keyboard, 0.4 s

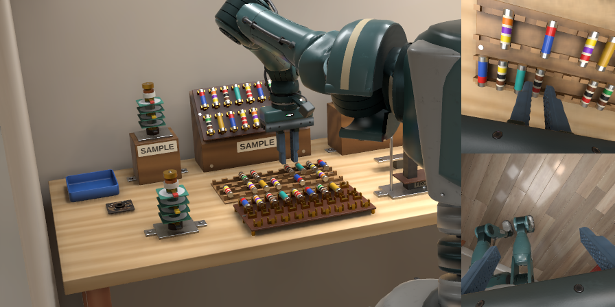R 755 359 1093, 0 100 0, 87 0 -49, 110. L 90 601 1629, 0 100 0, -96 0 -26, 17. Base. Camera 648, -2 34 94, 100 7 0

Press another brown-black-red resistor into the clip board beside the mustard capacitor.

L> f9
